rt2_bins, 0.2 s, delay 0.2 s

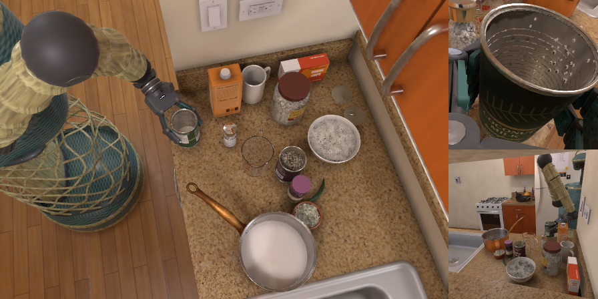R 570 -281 91, 46 -79 -42, -86 -50 0, 73. Camera 576 -757 1087, 8 36 -93, 97 -22 0

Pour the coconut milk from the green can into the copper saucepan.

0 128 128 120 128 128 128 99
